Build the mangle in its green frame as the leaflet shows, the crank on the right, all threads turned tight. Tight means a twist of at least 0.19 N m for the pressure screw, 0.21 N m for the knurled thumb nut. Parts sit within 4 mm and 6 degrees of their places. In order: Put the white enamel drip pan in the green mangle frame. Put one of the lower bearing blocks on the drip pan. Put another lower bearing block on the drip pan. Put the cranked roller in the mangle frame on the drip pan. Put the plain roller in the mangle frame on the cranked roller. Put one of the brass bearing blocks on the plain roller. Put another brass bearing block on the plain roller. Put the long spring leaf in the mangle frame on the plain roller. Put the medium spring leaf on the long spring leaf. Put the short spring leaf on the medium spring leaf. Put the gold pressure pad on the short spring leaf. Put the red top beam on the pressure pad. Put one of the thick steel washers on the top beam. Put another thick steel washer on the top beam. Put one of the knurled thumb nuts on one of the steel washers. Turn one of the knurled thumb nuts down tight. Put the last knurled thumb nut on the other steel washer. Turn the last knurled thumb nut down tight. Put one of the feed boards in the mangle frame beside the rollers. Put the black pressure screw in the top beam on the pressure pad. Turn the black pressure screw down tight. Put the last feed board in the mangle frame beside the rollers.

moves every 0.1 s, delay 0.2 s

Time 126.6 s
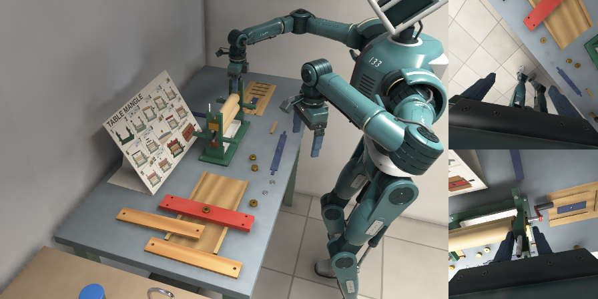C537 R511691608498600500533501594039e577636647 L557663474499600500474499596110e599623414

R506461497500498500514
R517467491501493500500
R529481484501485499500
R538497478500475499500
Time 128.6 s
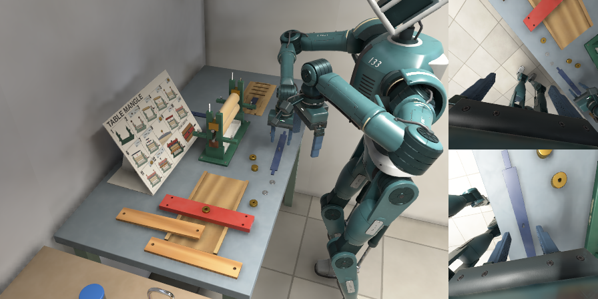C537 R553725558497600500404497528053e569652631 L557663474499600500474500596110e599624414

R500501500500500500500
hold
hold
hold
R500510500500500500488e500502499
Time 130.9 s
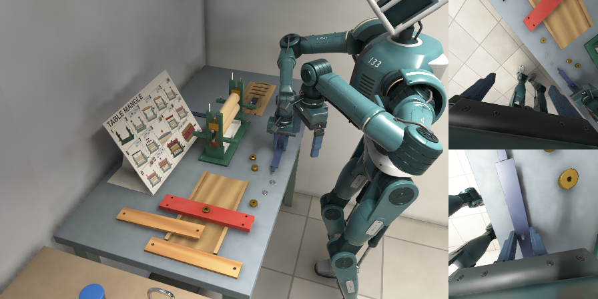C537 R553729558497600500404497528028e569655630 L556663474499600500474499596110e599624414

R502446509
R503447511
R503455510
R501466507e505480508 Le500499500
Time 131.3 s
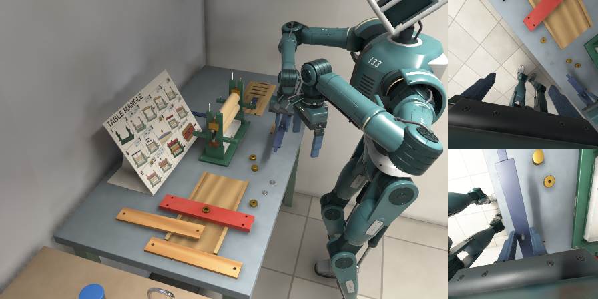C537 R554707561496600499404497528028e569643635 L557663474499600500474499596110e599624414

R500482504e502488503
R500493501e501495502
Re500499500
hold
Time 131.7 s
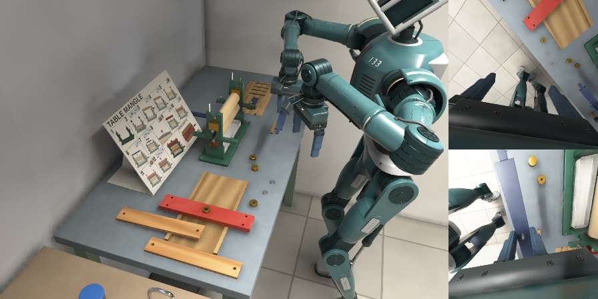C537 R555692564497600500404497528028e571635638 L557663474499600500474499596110e599623414

hold
B508503500
B521508500
B535514500
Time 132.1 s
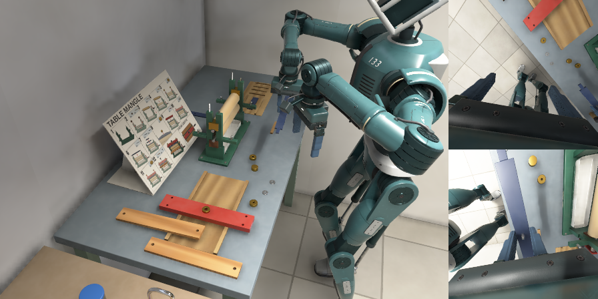C537 R555692564497600500404497528028e571635638 L557663474499600500474499596110e599623414

B545518500
B552521500
B553521500
B549520500
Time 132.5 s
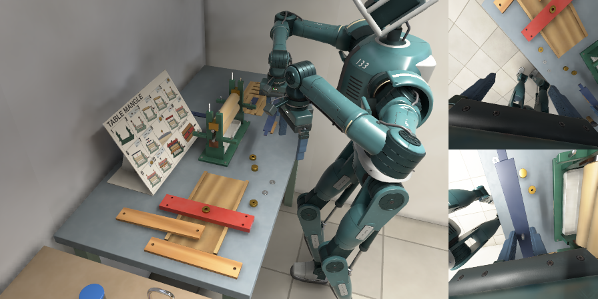C537 R541692560497600500404497528028e558635634 L543663470499600500474499596110e585623409

B541517500
B529512500
B515506500
hold
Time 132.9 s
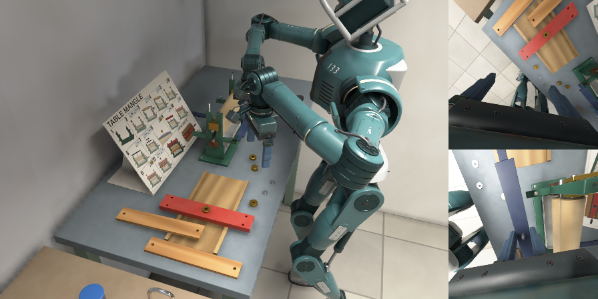C537 R519693553497600500404497528028e536635627 L520663463499600500474499596110e563623402

hold
hold
hold
hold
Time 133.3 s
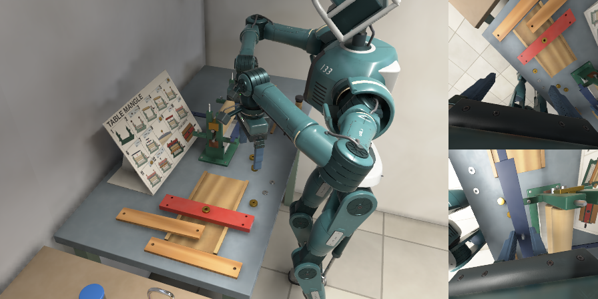C537 R516692552497600500404497528028e532635626 L517663462499600500474499596110e559623401

hold
hold
R495486504
R488472508500501500500
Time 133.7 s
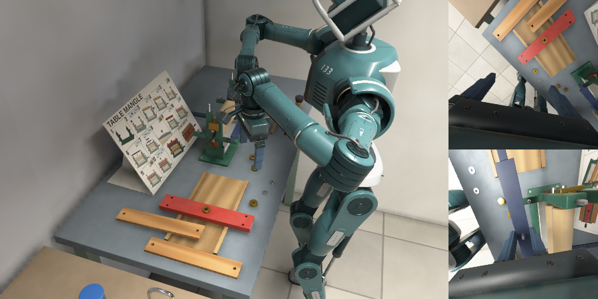C537 R516692552497600500404497528028e532635626 L517663462499600500474499596110e560623401

R481458511500502500500
R478451514500503499500
R476446515500503499500
R477452514500503500500
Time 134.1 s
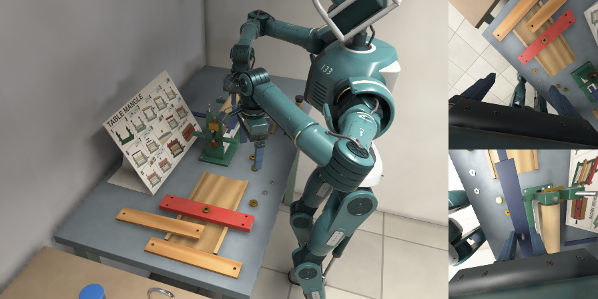C537 R511682555497600500405497530028e533630627 L517663462499600500474499596110e560623401

R485476509
R494502503
R498509501500500500500
hold
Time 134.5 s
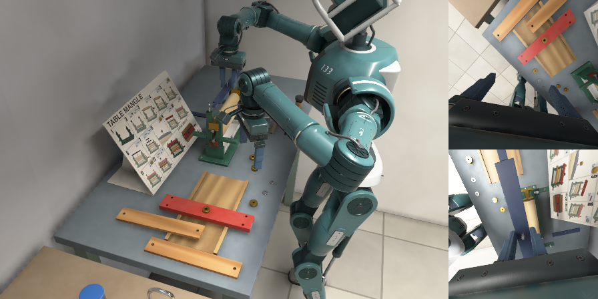C537 R502663560497600499406498533028e535623628 L517663462499600500474499596110e560623401

hold
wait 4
R501500500
hold
hold
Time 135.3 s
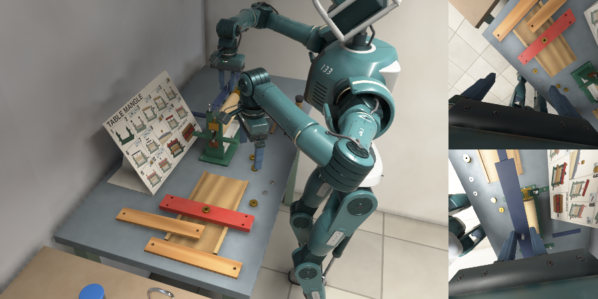C537 R502666560498600499406498533028e535624628 L517663462499600500474499596110e560623401

hold
R500501509
R499503519
R499505530
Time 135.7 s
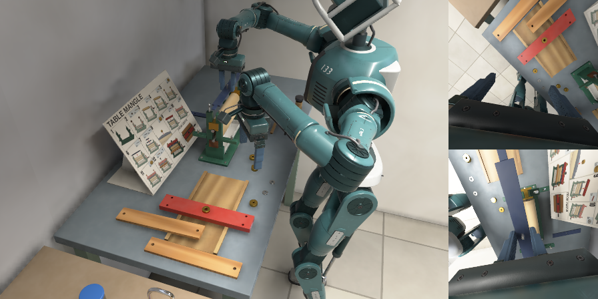C537 R502666561498600499406498533028e535624628 L517663462499600500474499596110e560623401

R499507535
R499512529499500500500
R499517520
R499520510e506506507
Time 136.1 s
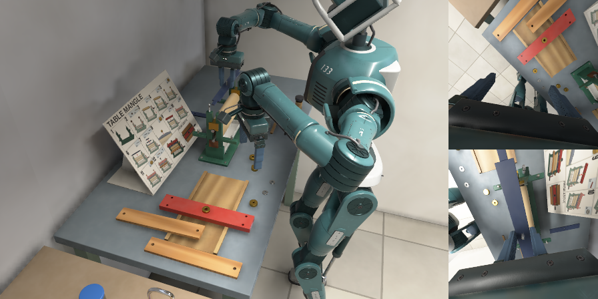C537 R501669574497600499406498533028e541627637 L517663462499600500474499596110e560623401

R500520503
R500516500
R500511499
R500507500
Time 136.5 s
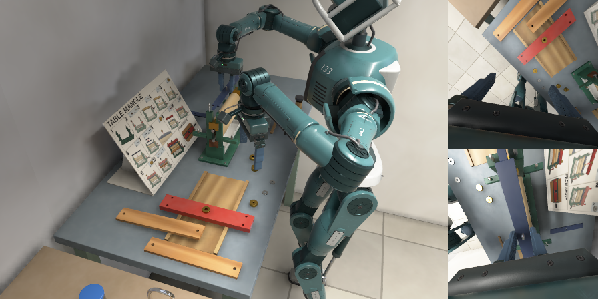C537 R501678577497600498406498533028e544630641 L517663462499600500474499596110e560623401

R500505500
R500503500
R500502500
hold
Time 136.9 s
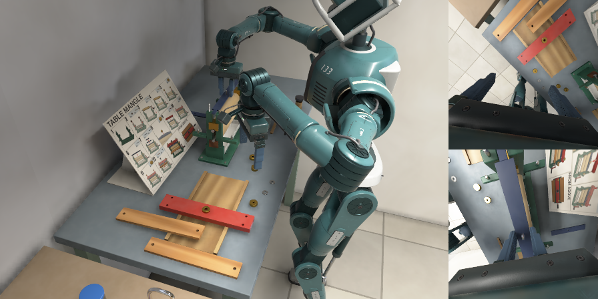C537 R501681577497600498406498533028e544632641 L517663462499600500474499596110e560623401

hold
hold
R500502500
R500506500
R500510500
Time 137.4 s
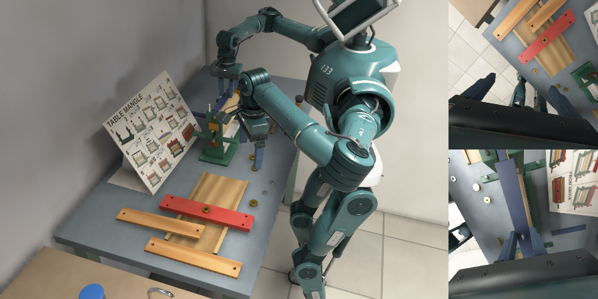C537 R501682577497600498406498533028e544632641 L517663462499600500474499596110e560623401

R500511500
R501511499
R501510499
R500507499
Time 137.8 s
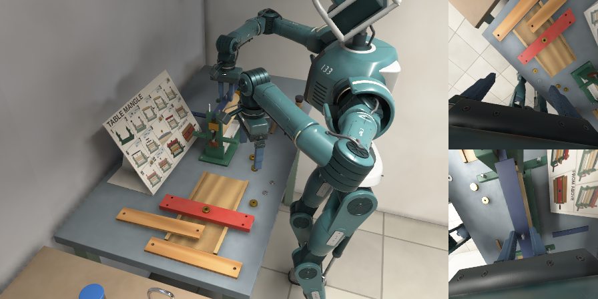C537 R501687577497600498406498533028e544634641 L517663462499600500474499596110e560623401

R500505500
R500503500
R500502500
hold
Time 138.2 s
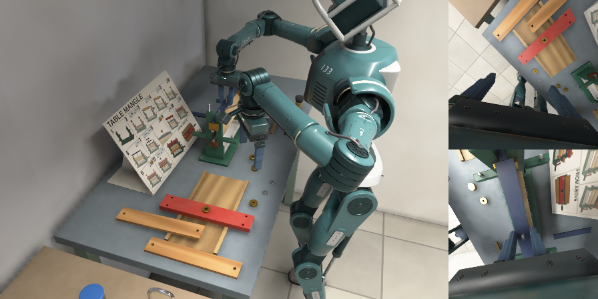C537 R501690577497600499406498533028e544636641 L517663462499600500474499596110e560623401

hold
R500499500500500500500
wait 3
R500500500500500500512
hold
hold
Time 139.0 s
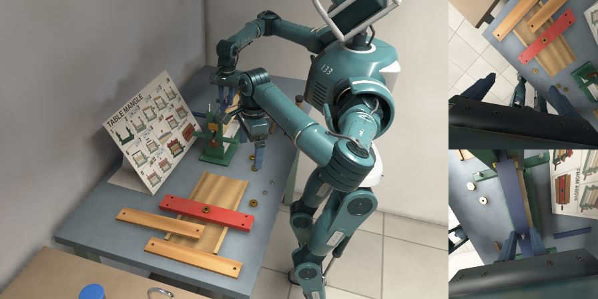C537 R501690577497600499406498533028e544636641 L517663462499600500474499596110e560623401

hold
R500498500
R500492500
R501483501
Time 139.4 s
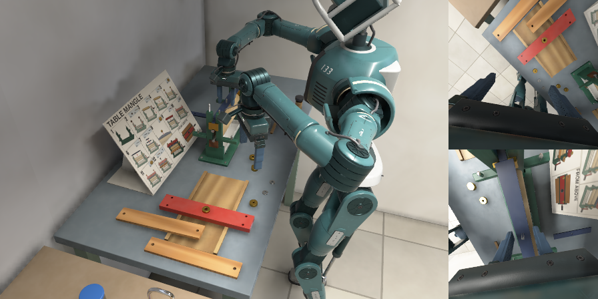C537 R501690577497600499406498533040e544636641 L517663462499600500474499596110e560623401

R501471501
R498467504500503500512
R492477512500510500500
R485494521500517499500
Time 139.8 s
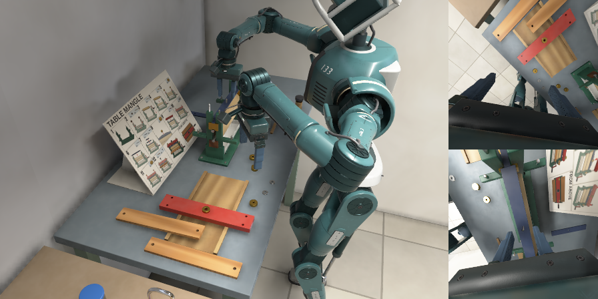C537 R501681578497600499406498534040e544633641 L517663462499600500474499596110e560623401

R481512527500524499500
R479525531501528500500
R479531532501529500500
R478532532500529500500
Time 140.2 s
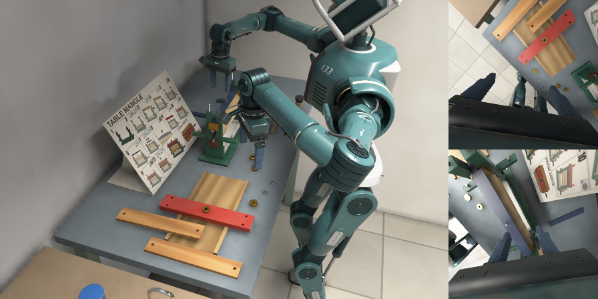C537 R494681587498600499420499559052e546632643 L517663462499600500474499596110e560623401

R477532533500529501500
R476534535501530501500
R476534535500529500500e498510498
R476534534500528500500
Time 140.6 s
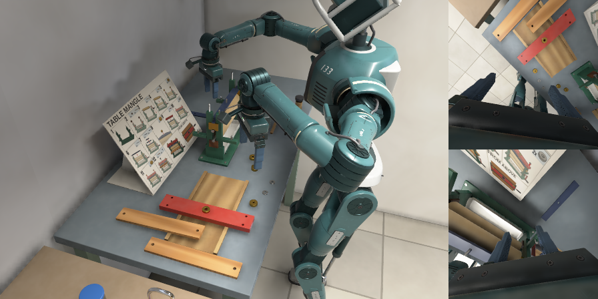C537 R484694602498600500453499588052e548638645 L517663462499600500474499596110e560623401

R476532532500529501500
R478531531501529501500
R477531532501529500500
R478532530500527500500
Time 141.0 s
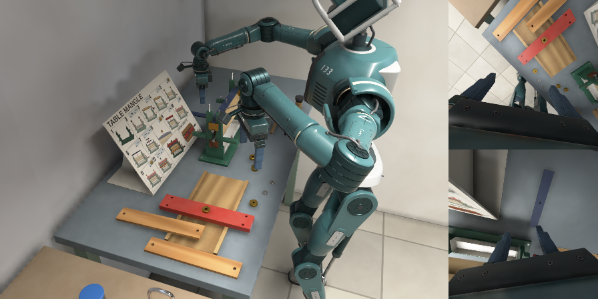C537 R474709617498600499495500600052e546643643 L517663462499600500474499596110e560624401

R483532522500521501500
R490529513501513501500
R495523506
R498515501
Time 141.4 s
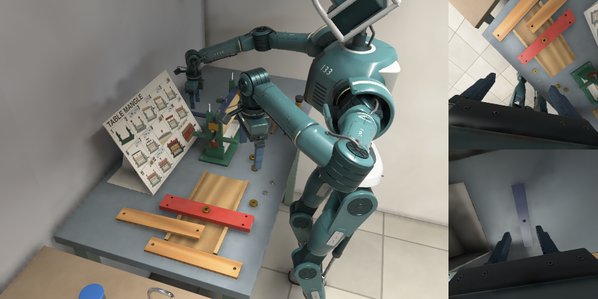C537 R466723628498600500531501595052e540650636 L517663462499600500474499596110e559623401

R499508499
hold
hold
hold
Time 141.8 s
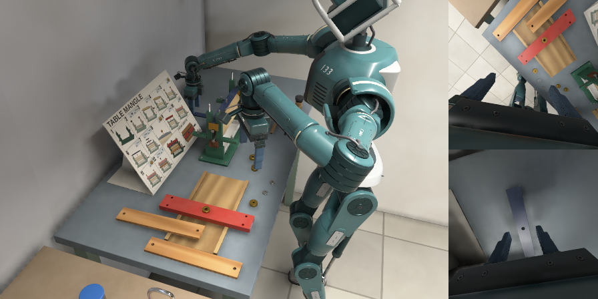C537 R465728629498600500533500594052e539654633 L517663462499600500474499596110e559623401

hold
R500508500500500500488
R500515500
R501515499
R500510500499501501500
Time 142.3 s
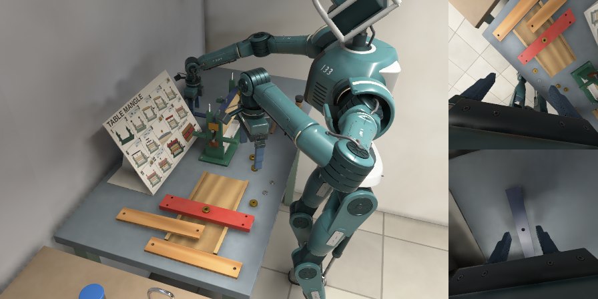C537 R465731629498600500533500594048e538655632 L517663462499600500474499596110e559623401

R500505500
R500502500500500500500
hold
R500500500500500500476
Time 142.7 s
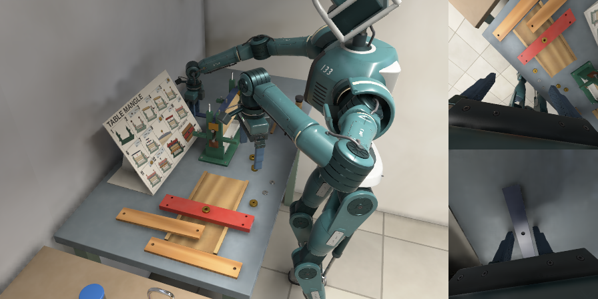C537 R465734629497600499534501594040e538657631 L517663462499600500474499596110e559623401

hold
hold
hold
hold
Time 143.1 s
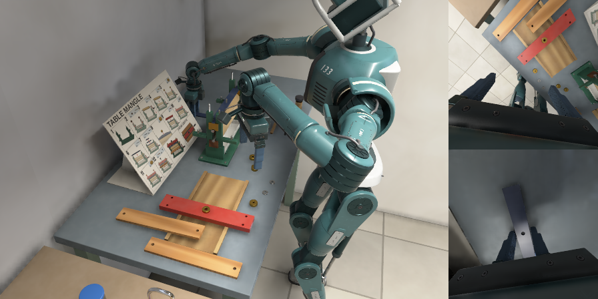C537 R465734629497600500533501594028e538657631 L517663462499600500474499596110e559624401

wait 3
R500493500
R501484500
R501469500
R502456499500499500500
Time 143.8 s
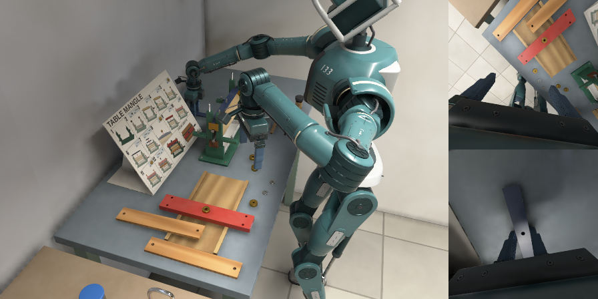C537 R465732629497600500534501594028e538657632 L517663462499600500474500596110e560624401

R504452496500493500500
R506454494500486500500
R507453492500480500500
R508450490500477499500
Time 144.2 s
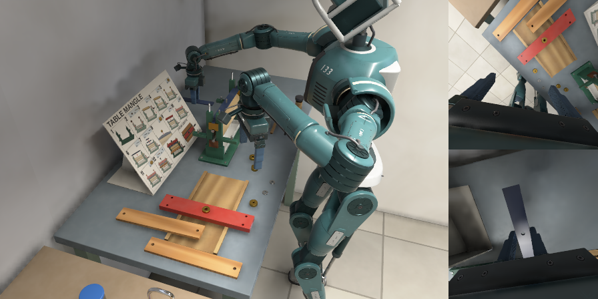C537 R466715628497600500527501596028e541649638 L517663462499600500474499596110e559623401

R510448489500476499500
R510448488499476500500
R510450488499475500500e506477505
R512455486500475499500
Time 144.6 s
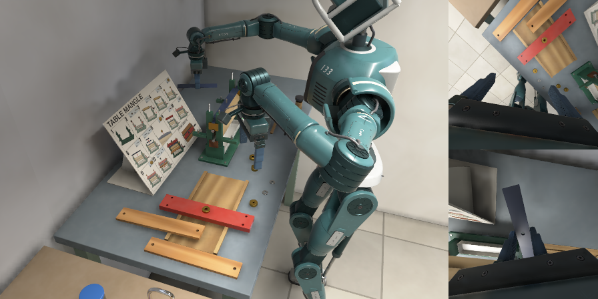C537 R471693624497600500493500600028e545640642 L517663462499600500474499596110e559623401

R517458481500476499500
R522461474500477500500
R527467468500476500500
R531473463500476500500
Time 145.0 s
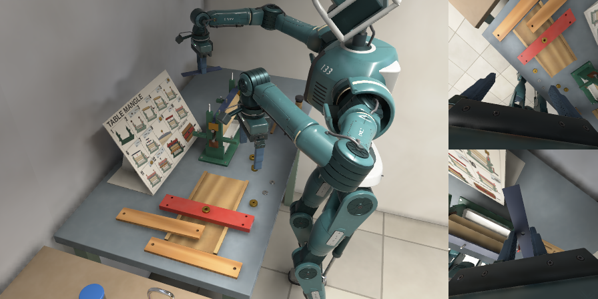C537 R477674616497600500457499590028e548631644 L517663462499600500474500596110e560623401

R534480461500476499500
R534486460500476499500
R535493459499476499500
R534498460499476500500
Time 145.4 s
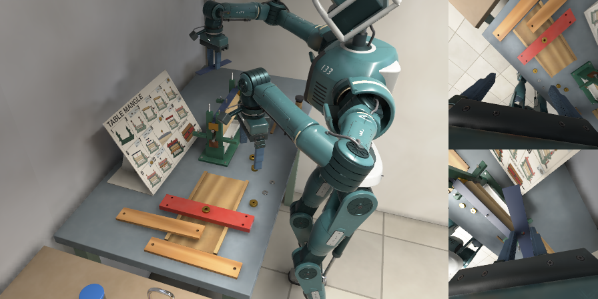C537 R491663600497600500427498569028e550627646 L517663462499600500474500596110e560623401

R531504463500477500500
R527509467500480499500e493499494
R516514479499489499500
R506515492
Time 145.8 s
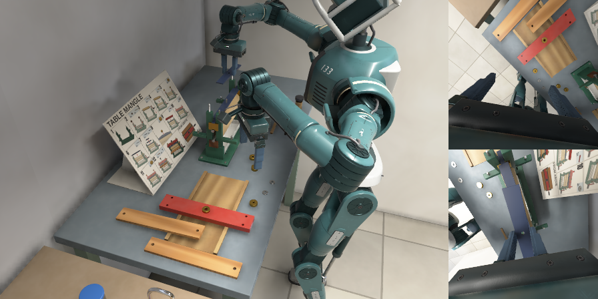C537 R505664584497600500408497539028e549626645 L517663462499600500474499596110e560623401

R501510499
R500504500500500500500
hold
hold
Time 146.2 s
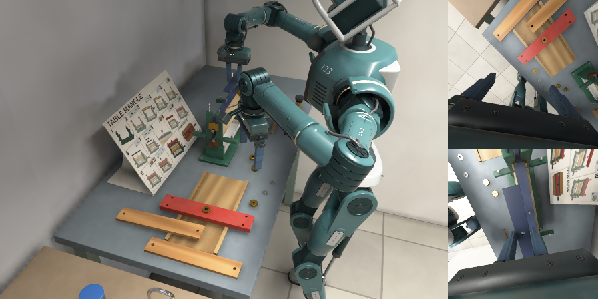C537 R508669580498600499406498534028e548628644 L517663462499600500474500596110e560623401

R500499500
hold
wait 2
R495507498
R490516497
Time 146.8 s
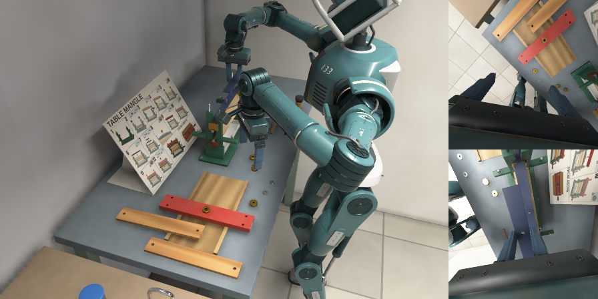C537 R508669580498600499406498534028e548628644 L517663462499600500474499596110e560623401

R486525496501500500500
R485529495
R490527496
R496520498
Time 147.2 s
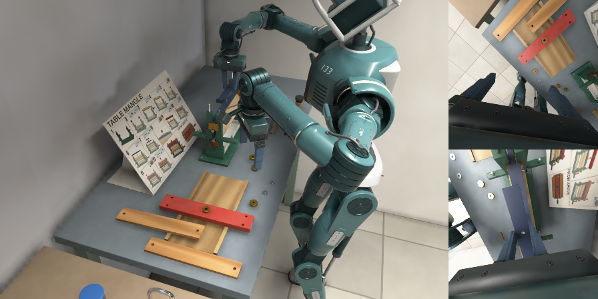C537 R503677579498600500406498533028e546630642 L517663462499600500474500596110e560623401

R499513499
R500508500
R500504500
R500502500
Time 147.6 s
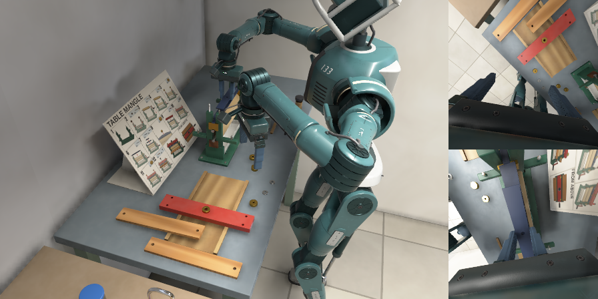C537 R501685578498600500406498534028e544634641 L517663462499600500474499596110e560623401

R500501500
hold
hold
R500504499
R500508499
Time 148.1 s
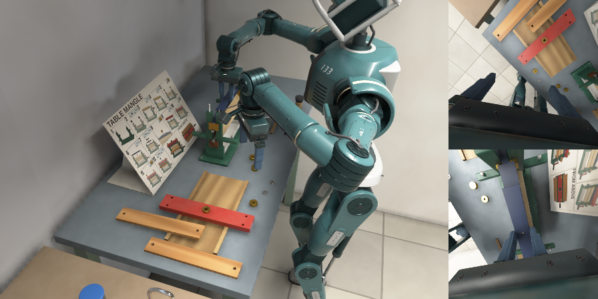C537 R501686578498600500406498534028e544635641 L517663462499600500474499596110e560623401

R500508499
R500505500
R500502500
R500501500
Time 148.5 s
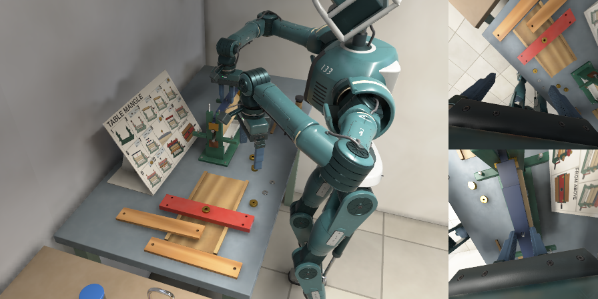C537 R501689577498600500406498534028e543636641 L517663462499600500474499596110e560623401

hold
hold
R500500500500500500500
hold
